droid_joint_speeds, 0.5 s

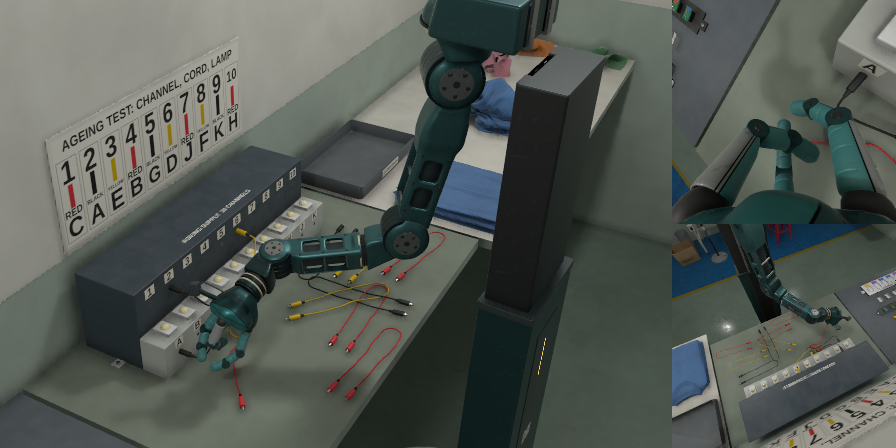R joints -33 4 78 75 -53 77, 383 360 875, 21 55 -81, 16 -83 -53, 27, tips 0 29 107, 15 9 152, -15 9 153. Torso joints 794. Base. Camera -469 1339 2009, 42 -73 -53, -86 -52 3

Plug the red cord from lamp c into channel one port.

[0.17, 0.34, -0.65, -0.15, -0.89, -0.12, 0.82, 0.000, 0.000, 0.000, 0.000, 0.000, 0.000, 0.000, 0.000, 0.000, 0.000, 0.000, 0.000, 0.000]
